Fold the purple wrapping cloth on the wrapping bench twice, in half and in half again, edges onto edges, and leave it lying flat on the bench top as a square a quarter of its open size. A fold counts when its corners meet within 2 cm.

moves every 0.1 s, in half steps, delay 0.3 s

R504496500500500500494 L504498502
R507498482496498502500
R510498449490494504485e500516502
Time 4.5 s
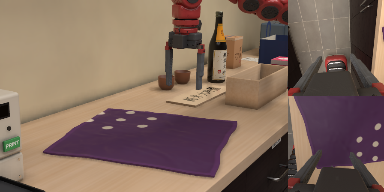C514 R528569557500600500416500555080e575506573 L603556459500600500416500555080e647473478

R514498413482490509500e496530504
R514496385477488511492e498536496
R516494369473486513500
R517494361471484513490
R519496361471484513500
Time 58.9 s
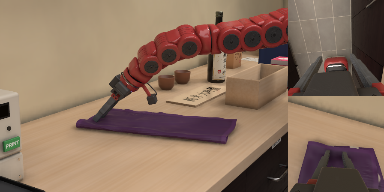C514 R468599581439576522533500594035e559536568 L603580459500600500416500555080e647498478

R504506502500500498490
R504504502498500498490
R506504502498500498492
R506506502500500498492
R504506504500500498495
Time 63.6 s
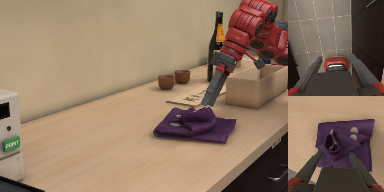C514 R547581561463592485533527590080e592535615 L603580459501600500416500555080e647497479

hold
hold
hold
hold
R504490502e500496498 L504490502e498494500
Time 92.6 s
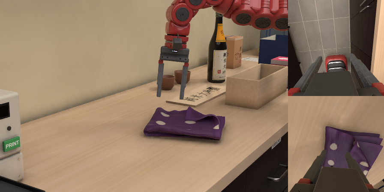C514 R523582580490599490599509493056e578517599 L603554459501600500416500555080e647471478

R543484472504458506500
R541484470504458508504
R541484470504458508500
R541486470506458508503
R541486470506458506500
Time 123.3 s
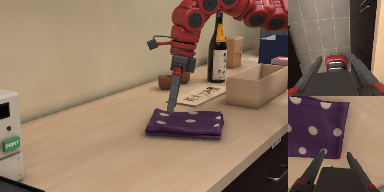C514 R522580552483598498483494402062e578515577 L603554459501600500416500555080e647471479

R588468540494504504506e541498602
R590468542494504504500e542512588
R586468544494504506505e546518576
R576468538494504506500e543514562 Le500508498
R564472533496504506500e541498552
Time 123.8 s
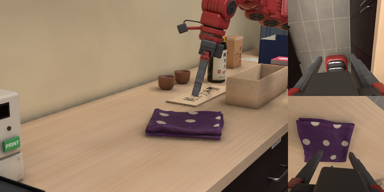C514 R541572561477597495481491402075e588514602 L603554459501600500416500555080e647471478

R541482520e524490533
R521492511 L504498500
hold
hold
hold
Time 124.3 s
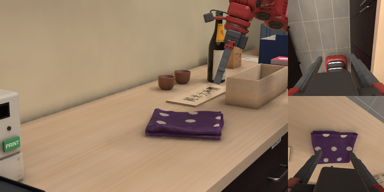C514 R553567567471596494479487403080e596514613 L603554459500600500416500555080e647471478

R498490506494514502500
R491484514490528504500
R485480521488538505500 L504498502
R483480521488538505500
R483478519488538505500e500488510
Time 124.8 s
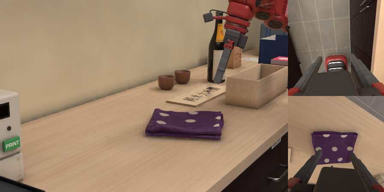C514 R552566568471595493472485405080e596514614 L603554459500600500416500555080e647471478

R483478519488538507500e500484510
R483478521488540507500e501478512
R483480521488540507500e500484510
R483478521488538505500
R485478519488538505500
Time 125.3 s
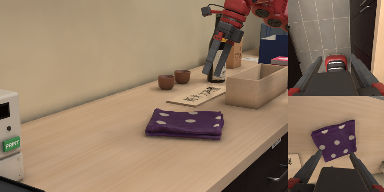C514 R548562572465594494446475420080e597512616 L603554459500600500416500555080e647471478

R485478521490538504500
R485480521490538506500
R485480521490538506500
R485480519488538507500e496488502
R485480519488538505500e494486502
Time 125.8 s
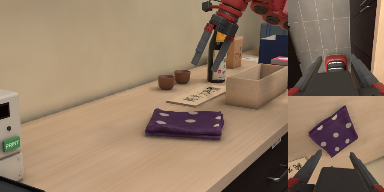C514 R543558577460592497426466442080e596511618 L603554459500600500416500555080e647471478

R483480519488538505500e494480502
R483478521488540505500e492486498
R485478519488538507500e492490496
R491484512492526504500e494496496
hold
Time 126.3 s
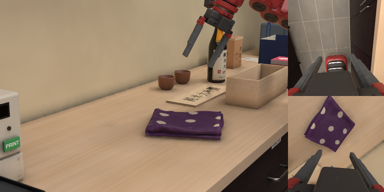C514 R539554581457590502414459471080e595508619 L603554459500600500416500555080e647471478

hold
hold
hold
hold
hold
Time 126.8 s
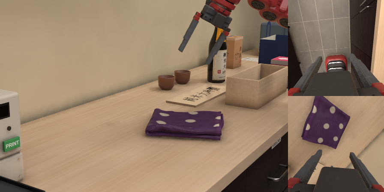C514 R538553583455589504412457482080e594507618 L603554459500600500416500555080e647471478

hold
hold
hold
hold
hold
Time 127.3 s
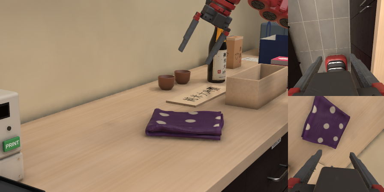C514 R537553583455589504412457482080e594507618 L603554459500600500416500555080e647471478

done
